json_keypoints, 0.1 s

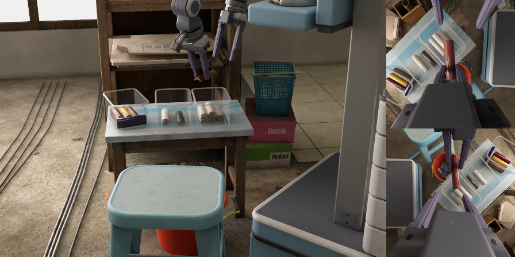R 617 20 581, 3 34 -94, 100 -8 0, 60. L 632 115 537, 4 -34 -94, -99 -12 0, 25. Camera -423 1443 1044, 59 -72 -38, -78 -63 -1
{"right": {"points": [613.2, -21.8, 693.9, 576.6, 22.8, 581.3, 656.7, 16.3, 581.4]}, "left": {"points": [627.5, 155.5, 649.9, 609.2, 111.9, 537.3, 654.3, 117.2, 537.1]}}

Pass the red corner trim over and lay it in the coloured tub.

{"right": {"points": [622.3, -40.9, 704.5, 588.1, 5.6, 591.9, 667.7, -5.4, 591.8]}, "left": {"points": [675.6, 176.7, 643.7, 669.9, 130.9, 531.1, 708.2, 144.7, 530.9]}}
